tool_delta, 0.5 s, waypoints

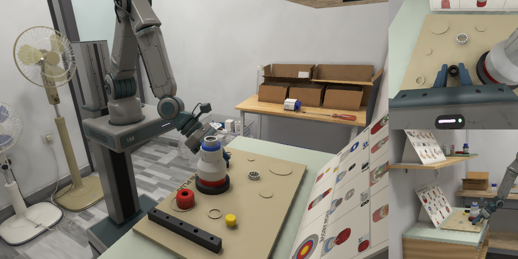R 70 356 624, 68 66 -31, -41 0 -91, 24. Camera 394, -2 38 93, 100 6 0

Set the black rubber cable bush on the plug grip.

R526504477500500500491
